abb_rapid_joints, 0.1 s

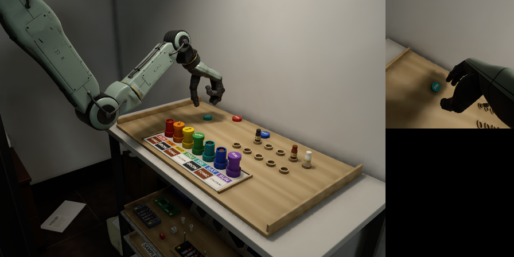R joints -45 20 102 -10 -88 14, 520 417 102, -1 -1 -100, 88 48 -1, 50, tips 19 21 148, 31 91 150, 8 91 150, -13 48 80. Torso joints 613. Base. Camera 485 -733 528, -1 90 -43, 100 1 0
MoveAbsJ [-44.9,20.4,102.4,-9.7,-87.6,13.5], vmax, fine, tool0;
g_MoveTo 50.3;
Set_thumb [19.5,21.4,148.4];
Set_index [30.7,91.0,150.1];
Set_middle [8.0,90.7,149.8];
Set_ring [-13.4,48.4,79.7];
Set_torso [613.0];
Set_base [0.0,0.0,0.0];

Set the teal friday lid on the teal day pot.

MoveAbsJ [-46.2,21.7,95.0,-10.5,-81.0,15.9], vmax, fine, tool0;
g_MoveTo 50.6;
Set_thumb [19.2,21.1,149.0];
Set_middle [7.9,90.0,149.7];
Set_ring [-13.4,48.4,79.0];
Set_base [0.2,0.0,0.0];
